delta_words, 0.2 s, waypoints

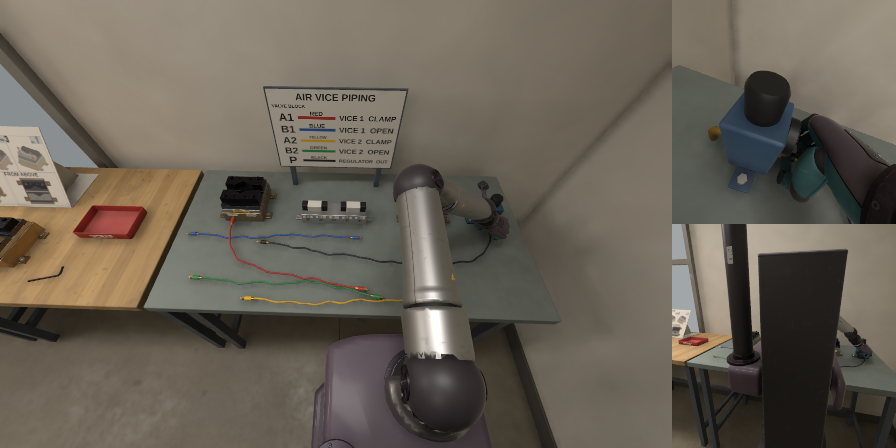R 551 806 563, 4 95 32, 99 0 -13, 0, tips 14 36 105, 18 57 108, 7 45 63, -10 44 56, -22 42 51. Base. Head 2 54. Camera 821, 0 81 59, 100 0 0

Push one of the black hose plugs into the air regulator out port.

R left 4 up 1 away 10 tipaway 1 cw 4t507523484i506475481m500500500r500500499l500500500 B500500500
